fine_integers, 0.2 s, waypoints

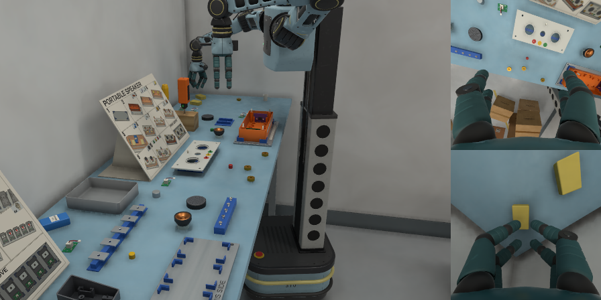R 418 -569 75, 0 0 -100, 80 60 0, 14, tips 19 -15 131, 19 15 131, -19 15 131, -19 -15 131. L 305 360 314, 0 0 -100, 0 -100 0, 112, tips 19 66 131, 19 -66 131, -19 -66 131, -19 66 131. Base. Camera 338 1617 597, -3 -92 -39, -100 3 -1
41797,-56935,7527,13986,28086,-51,1403,1861,-1515,13074,1857,1508,13090,-1857,1453,13078,-1857,-1495,13118,30472,35951,31371,-31414,0,28,11170,1858,6610,13104,1857,-6614,13101,-1857,-6614,13101,-1857,6612,13102,0,0,0

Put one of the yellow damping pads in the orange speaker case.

41783,-56908,7550,13986,28094,-56,1450,1861,-1535,13080,1857,1542,13101,-1857,1487,13089,-1857,-1463,13132,30444,35978,31371,-31415,1,41,11170,1858,6610,13104,1857,-6614,13101,-1857,-6614,13101,-1857,6612,13102,-7,2,3
